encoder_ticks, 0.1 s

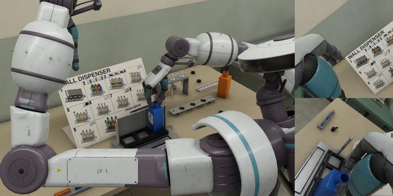R joints 120 29 -77 105 100 -66 -19, 643 116 965, 1 0 -100, -6 100 0, 8, tips 22 38 153, 24 78 155, 9 55 78. L joints 114 66 -24 109 80 -115 30, 597 450 1261, 0 0 -100, -100 0 0, 119, tips 21 14 152, 30 -130 154, 6 -130 154. Torso joints 317. Base. Camera -361 625 1671, 77 -36 -52, -44 -90 -2
3417,2373,1172,3242,3190,1296,1834,8,22,38,153,24,78,155,9,55,78,3343,2803,1780,3294,2956,738,2394,119,21,14,152,30,-130,154,6,-130,154,317,0,0,2048

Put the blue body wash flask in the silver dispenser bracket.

3411,2374,1169,3243,3185,1300,1833,0,24,51,150,25,65,151,9,55,78,3341,2804,1780,3295,2956,740,2394,119,21,14,152,30,-130,154,6,-130,154,318,0,0,2048
